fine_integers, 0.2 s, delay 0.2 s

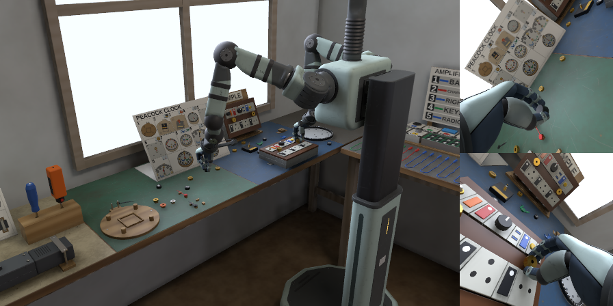R 409 -177 65, 0 2 -100, 97 -25 -1, 15, tips 12 25 104, 20 53 106, 5 53 105, -9 37 47. L 410 398 109, 0 0 -100, -98 19 0, 11, tips 13 -27 104, 20 -50 105, 5 -51 105, -8 -36 47. Base. Camera -725 1293 800, 68 -61 -40, -67 -74 -2
40884,-17717,6550,-24683,-19188,-94,1532,1166,2511,10401,1961,5346,10556,495,5259,10451,-855,3654,4659,41033,39806,10950,19925,-24267,-33,1074,1344,-2702,10412,2005,-4961,10522,477,-5109,10484,-828,-3581,4703,0,0,0

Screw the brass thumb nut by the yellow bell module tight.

40943,-17535,6626,-29953,-9166,-58,61,1665,4262,9800,1761,4046,10157,497,4610,10200,-851,3587,4703,41018,39873,10931,19929,-24273,-26,0,1422,-3882,10032,1881,-4431,10370,467,-4469,10193,-827,-3589,4704,-8,-3,3
